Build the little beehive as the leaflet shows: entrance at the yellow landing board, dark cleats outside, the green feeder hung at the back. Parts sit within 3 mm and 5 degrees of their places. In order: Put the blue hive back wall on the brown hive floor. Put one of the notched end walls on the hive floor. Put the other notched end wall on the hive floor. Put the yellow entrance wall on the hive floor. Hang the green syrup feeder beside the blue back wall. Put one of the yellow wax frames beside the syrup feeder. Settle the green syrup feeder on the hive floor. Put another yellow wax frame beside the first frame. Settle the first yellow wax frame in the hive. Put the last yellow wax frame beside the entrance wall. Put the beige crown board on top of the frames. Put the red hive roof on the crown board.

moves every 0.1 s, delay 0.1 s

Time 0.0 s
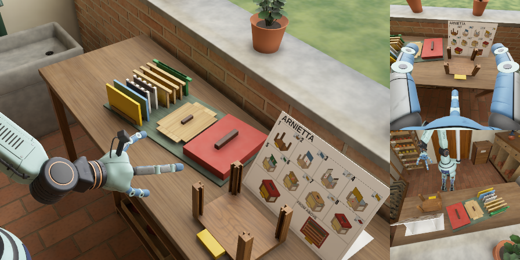C542 R473678418570542557540544419142t500418647i571541647m429541647e360605405

hold
B502502501
B506506502
B512512504
B519518506
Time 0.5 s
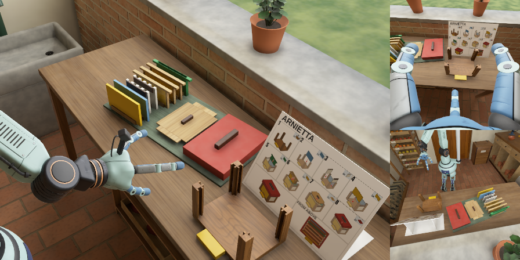C542 R475677421570542558540544420142t500418647i571541647m429541647e361605408

B525524507
B529528509
B532532510
B534534511
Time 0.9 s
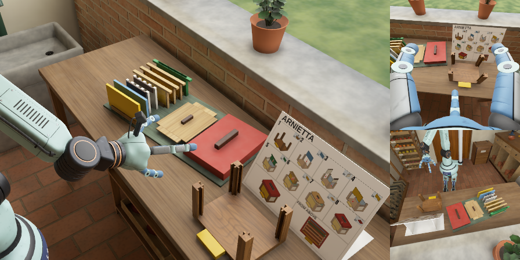C542 R483678439568542559542544420142t500418647i571541647m429541647e370605422

B536536511
B536535511
B536535512
B533533511
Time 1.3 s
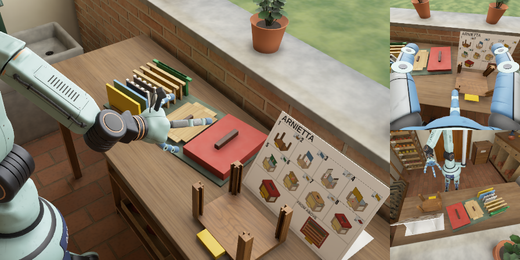C542 R493678462566542562545544422142t500418647i571541647m429541647e380605442

B530530510
B527527508
B522522507
B516516505
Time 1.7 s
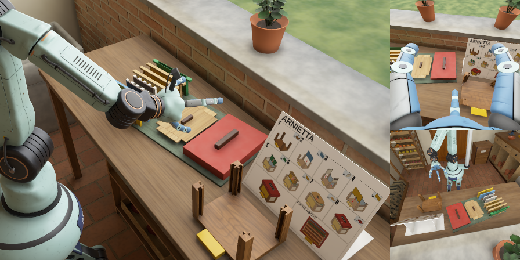C542 R499678481565543563547543423142t500418647i571541647m429541647e387605456

B510510503
hold
hold
hold
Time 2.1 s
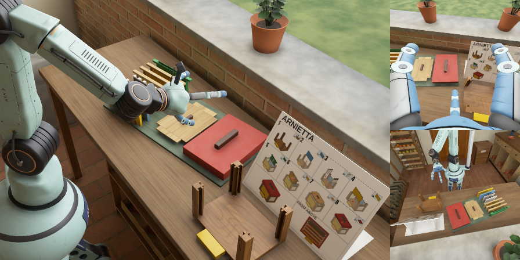C542 R500678484564543564547543423142t500418647i571541647m429541647e389605460

R500497500 B501501500
R501489501e500490500
R502480502500500499500e501480499
R503476501e502474498
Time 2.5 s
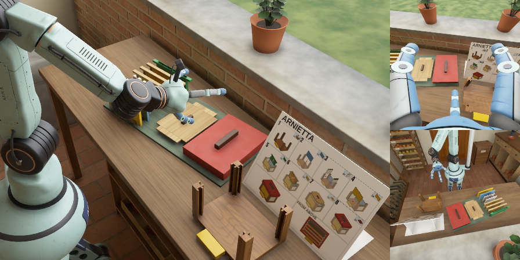C542 R500672484565542564548543423142t500418647i571541647m429541647e388601460

R502484500e504477498
R499491499500500501500e503484498
R497499499
hold
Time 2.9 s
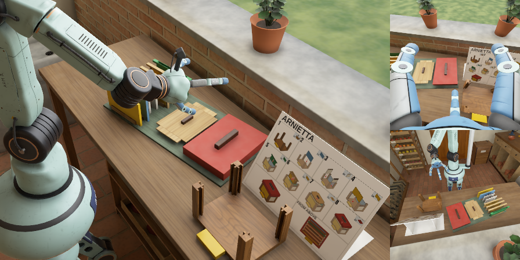C542 R501668485564542564547544424142t500418647i571541647m429541647e390594459

hold
hold
hold
R501501508499497501500t500509500i492495500m508495500
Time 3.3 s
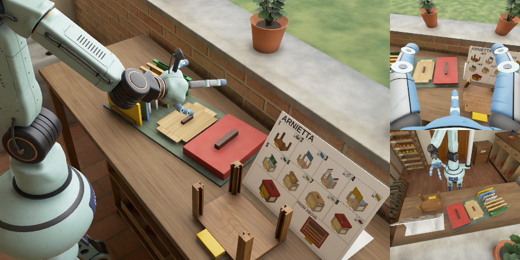C542 R500668484564542564547544423142t500418647i571541647m429541647e389594459

R500503515498493501500t500512500i490494500m510494500
R498505525497489502500t500511500i490495500m510495500
R496507533496485503500t500508499i491495499m509495499
R494508538495483503500t500506500i491495500m509495500
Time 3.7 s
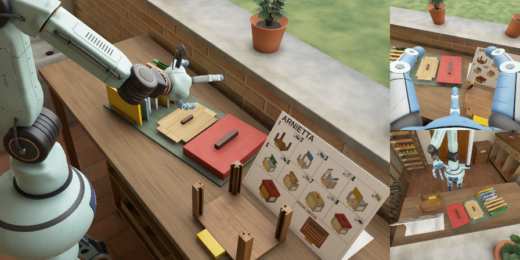C542 R499670495553547571558542430121t500431647i559534647m441534647e394594458

R493509538494482503500t500505500i491494500m509494500
R491510539494481502500t500506500i490494500m510494500
R490511538494481502500t500507500i490494500m510494500
R488512537494482502500t500508500i490495500m510495500
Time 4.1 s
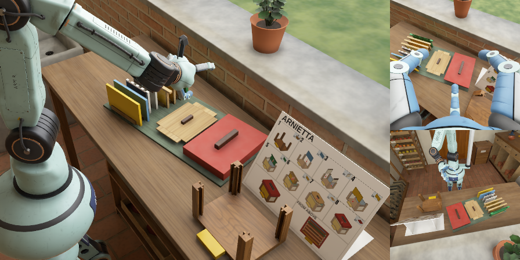C542 R495675512531556577573538444098t500439647i547527647m453527647e402595458

R487512536494482502500t500508500i490494500m510494500
R485513535493482502500t500508500i490494500m510494500
R485513533493482502500t500508500i490494500m510494500
R484514533492482501500t500509500i489494500m511494500
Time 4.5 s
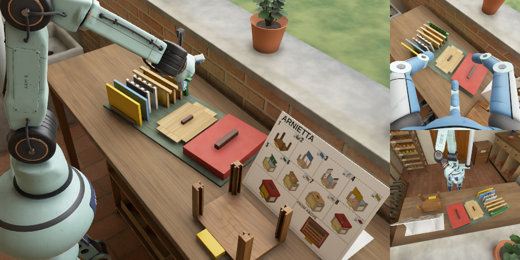C542 R488681527508565576585535461074t500449647i536521647m464521647e411597462

R483514532492483500500t500511500i489494500m511494500
R482515531492483500500t500512500i489494500m511494500
R482515530492483500500t500512500i489494500m511494500
R482516530492483499500t500512500i495497500m505497500
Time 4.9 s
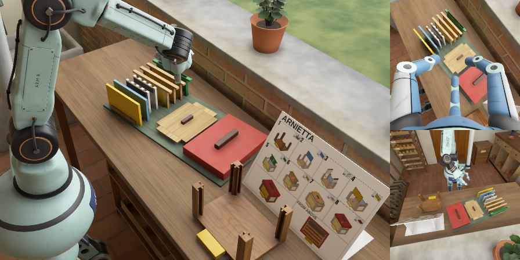C542 R480688540490574567593531480046t500462647i524514647m476514647e418599468

R481517529492483498500t500513500i495497500m505497500
R480517528492483498500t500512500
R480517528491483498500t500507497i488493495m512493495
R480518528491483497500t500504500i499500500m501499500
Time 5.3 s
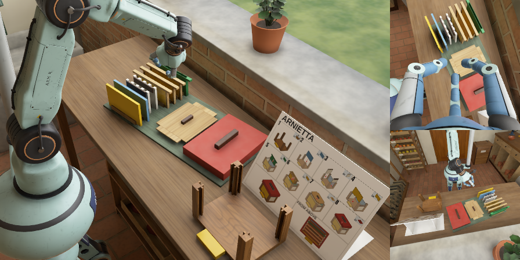C542 R471696552476582551596527501027t500477646i518510646m482510646e424603477

R480518528492484496500
R479519527492484495500i505503502m495503502
R479519527492484494500
R479520527492484494500
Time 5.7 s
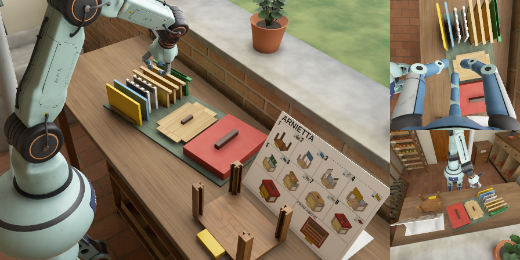C542 R463704564472590534595521521027t500478647i518511647m482511647e426608488

R478520527492484493500
R477521527493485492500
R476522528493485492500
R476523529493485491500
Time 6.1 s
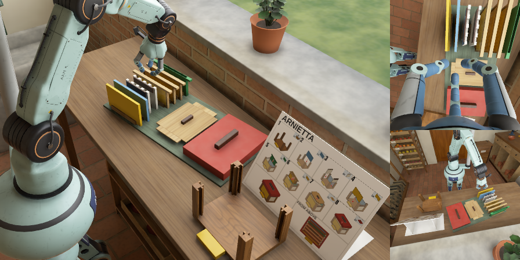C542 R453713576477596517590515541028t500478647i519511647m481511647e425614501

R475525529494484490500
R473526529495484490500
R472529529495485490500
R471534528496485490500
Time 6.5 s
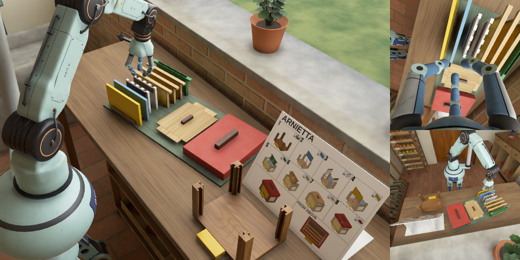C542 R442725588489599503580507560028t500478647i519511647m481511647e420622515

R473537524498487491500
R479536516499490493500
R487532509500494496500
R494522504500497498500
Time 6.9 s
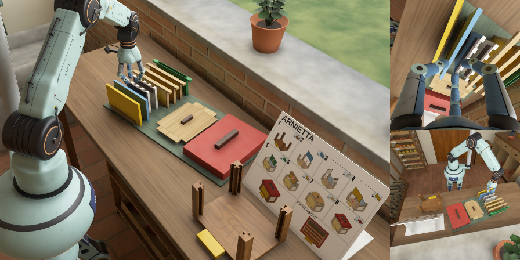C542 R433740596499600499570501571028t500478647i519511647m481511647e415631526

R497512500
R499505499
hold
hold
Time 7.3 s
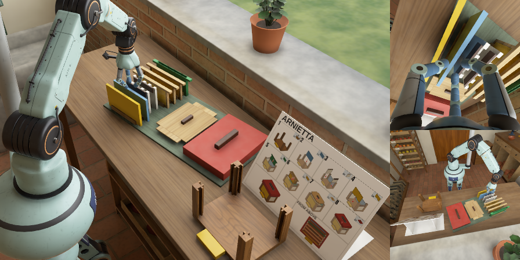C542 R433744596500600499569501572028t500478647i519511647m481511647e415633527

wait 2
R500505501
R499511501501500499500
R499514501
R500513500
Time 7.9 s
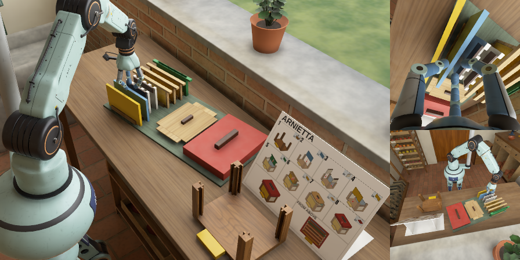C542 R432747596500600500569500572028t500478647i519511647m481511647e415634528

R501510500
R500507500
R500505500
hold
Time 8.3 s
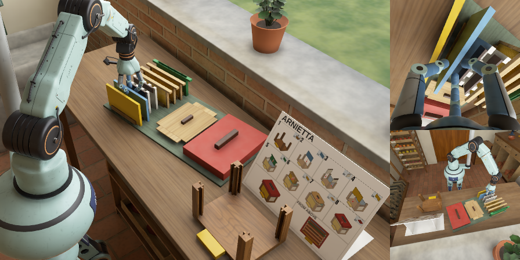C542 R433751596501600500569500572028t500478647i519511647m481511647e416636529

R500501500
hold
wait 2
Rt500511500i493496500m507496500
Rt500514500
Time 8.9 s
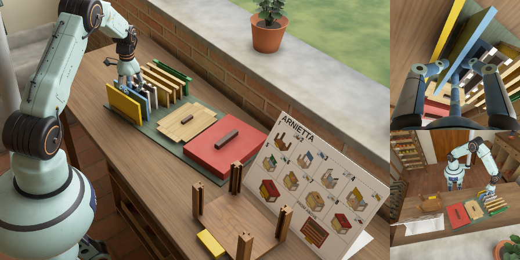C542 R433751596501600500569500572028t500478647i519511647m481511647e416636529

hold
Rt500508499i496497499m505497499
Rt500512497i495494498m506494498
Rt500515494i493491496m508491496
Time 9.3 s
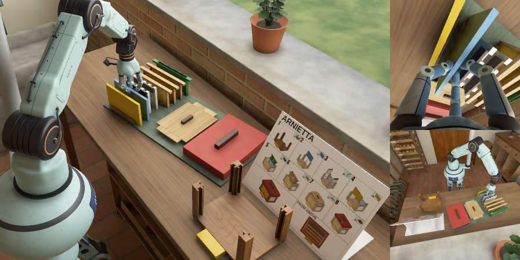C542 R433751596500600500569499572015t500488649i514510648m486510648e416636529

Rt500518492i491489495m509488495
Rt500519489i490486494m510485493
Rt500521486i489483492m510483491
Rt500521485i488481490m509482491
hold
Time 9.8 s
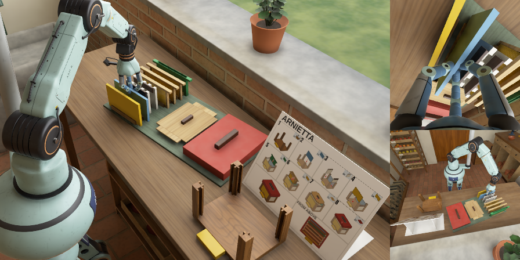C542 R433751596500600500569500572011t500489648i512509648m488509647e416636529

hold
R500493500
R500485500
R500474500
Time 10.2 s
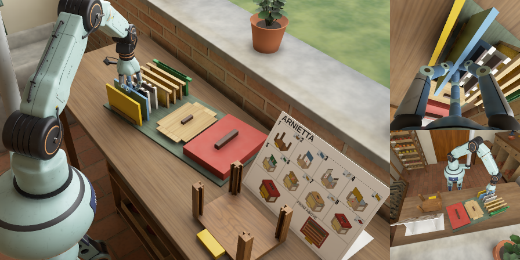C542 R433749596501600500569500572011t500488648i511508647m488508647e415635528

R500465501
R500456501
R501450500
R503448497
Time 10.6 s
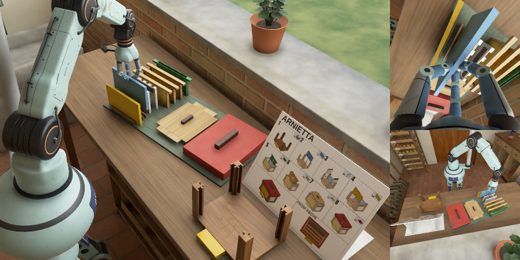C542 R433730596501600500569499572011t500488648i511508647m488508647e413627522

R506449493
R516461482
R527473470
R533483463499501501500
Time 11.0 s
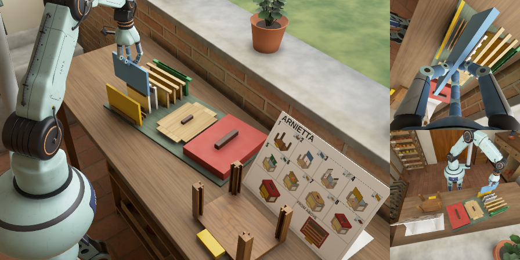C542 R439713589501600501569499572010t500488648i511508647m488508647e414617512

R534490460
R535495460500502500500
R536497460
R536498459499502500500
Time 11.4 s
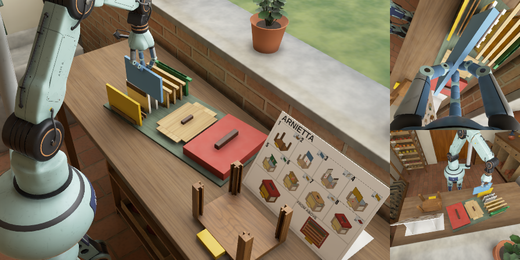C542 R454710571500600501571499570010t500488648i511508647m488508647e419611501

R535499459499502500500
R535499459499502499500
R535499460499502499500
R535499460500502500500
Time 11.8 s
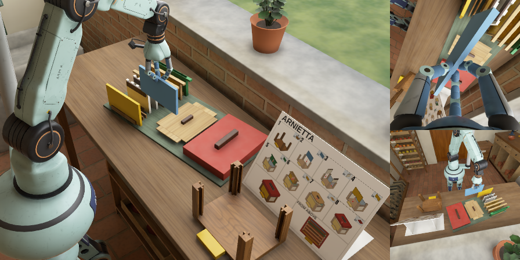C542 R469710553500600500573500568010t500488648i511508647m488508647e423608492

R535500460500502500500
R536500459499502499500
R535500459499502500500
R535500459499502500500
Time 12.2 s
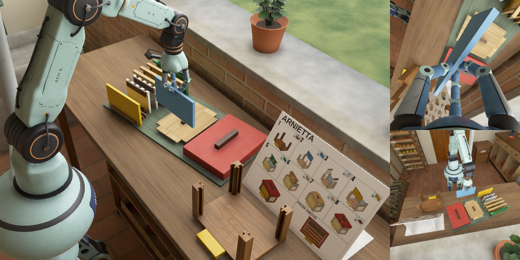C542 R485710535500600500575500566010t500488648i511508647m488508647e427607485

R535499460500502499500
R535500460500502499500
R535500459499502500500
R535500460499502500500
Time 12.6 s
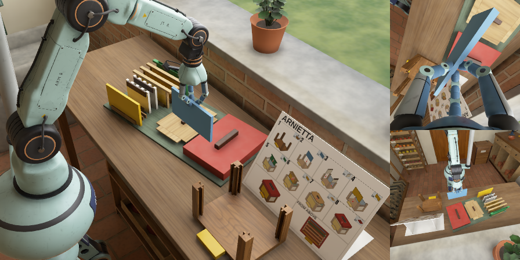C542 R500710518500600500577500564010t500488648i511508647m488508647e433608479

R536499460500502499500
R536499460500502499500
R535500459499502500500
R536500459499502500500
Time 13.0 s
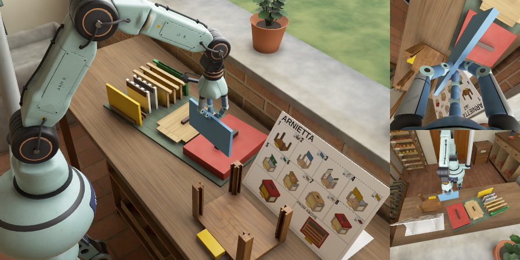C542 R515710500500600501579500562010t500488648i511508647m488508647e441611473

R536500459499502499500
R535500460500502499500
R534500460500502499500
R535500460500502499500
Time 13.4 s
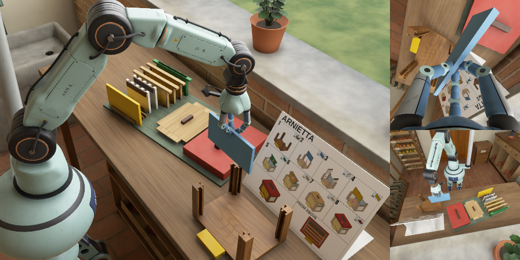C542 R530710482500600501581500559010t500488648i511508647m488508647e450617467

R535500460499502500500
R535501460
R532502463
R525503472500500499500
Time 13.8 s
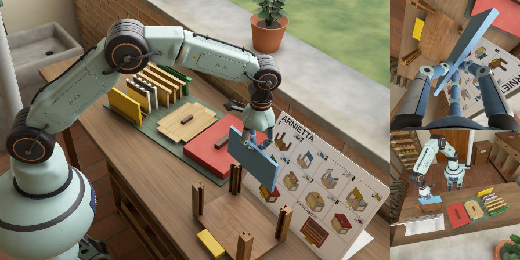C542 R545710465499600500582501558010t500488648i511508647m488508647e461627461

R517504481
R509503490
R503503496
R501501499
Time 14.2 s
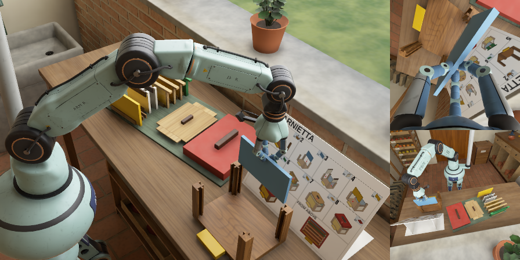C542 R550712459500600500582500558010t500488648i511508647m488508647e465632458

hold
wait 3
R500501500
R500503500
R500505500499499499500
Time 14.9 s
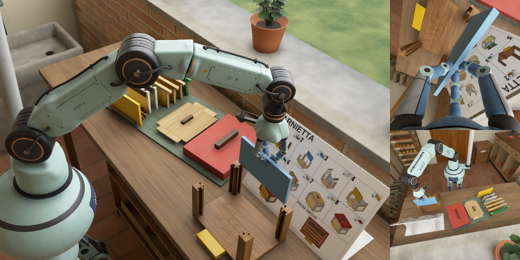C542 R550712459500600500582500558010t500488648i511508647m488508647e465632458

R500505500
R500505500
R500505499
R500505499
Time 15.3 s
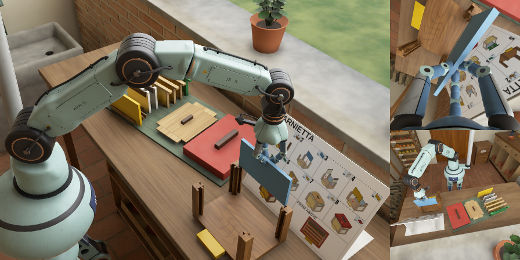C542 R550715459501600499581500559010t500488648i511508647m488508647e465632458

R500505500
hold
hold
hold
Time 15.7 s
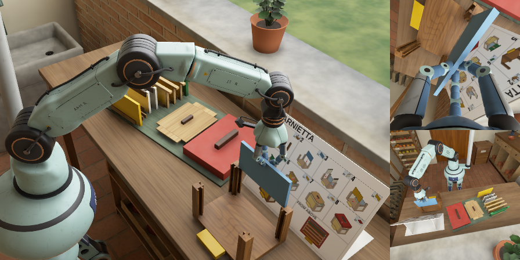C542 R550716459501600499581500559010t500488648i511508647m488508647e465633458

R500507500
R500516500
R499526500
R500532500
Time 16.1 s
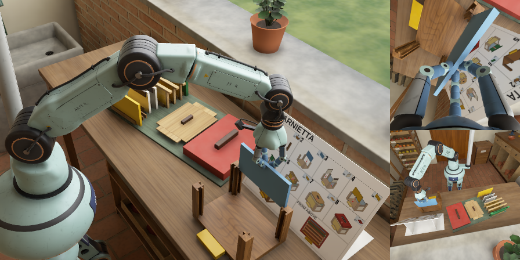C542 R550721459501600499581500559010t500488648i511508647m488507647e467635458

R500535500
R499536500
R499536500
R499535500
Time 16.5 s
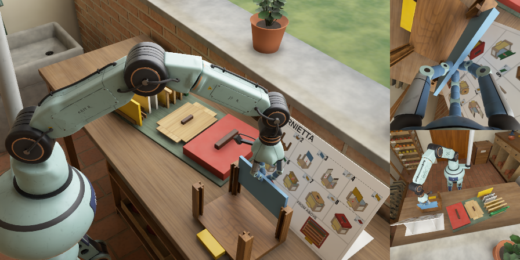C542 R550736459501600499581500559010t500488648i511508647m488507647e470640458

R500529500
R500521500
R500514500
R500508500
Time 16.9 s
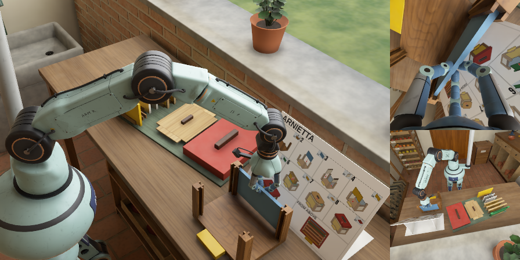C542 R550748459501600499581500559010t500488648i511508647m488507647e473645459

hold
hold
hold
Rt500487499i509505499m490506500
Rt500489497m491505499
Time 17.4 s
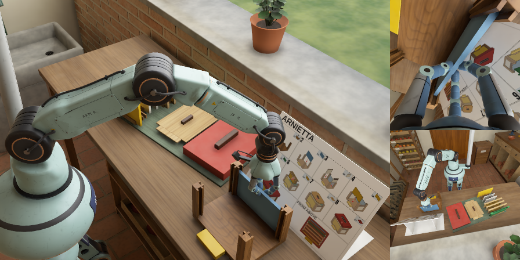C542 R550749459501600499581500559011t500487648i511508647m488507647e473646459

Rt500489497i509505499m491505499
R499500499t500494499i511507500m491505500
Rt500502502i505502501m497502501
Rt500505502i502500501m499500501
